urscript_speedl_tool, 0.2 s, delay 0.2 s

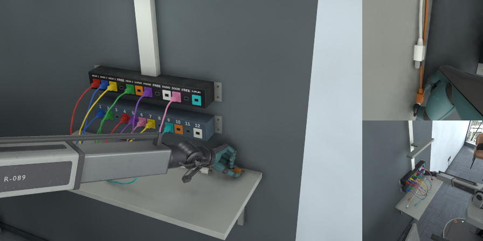R 142 809 1184, 79 61 -5, 7 0 100, 10, tips 15 27 122, 15 68 123, 7 37 87, -9 31 78, -18 33 70. Base. Camera 820, -2 46 89, 100 5 0

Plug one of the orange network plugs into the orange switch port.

speedl(in_tool([0.000, -0.003, -0.007, 0.11, 0.03, 0.08]), a=5)
rq_move(225)
set_thumb([0.000, 0.000, 0.000])
set_index([0.000, 0.000, 0.000])
set_middle([0.000, 0.000, 0.000])
set_ring([0.000, 0.000, 0.000])
set_little([0.000, 0.000, 0.000])
set_base([0.000, 0.000, 0.00])
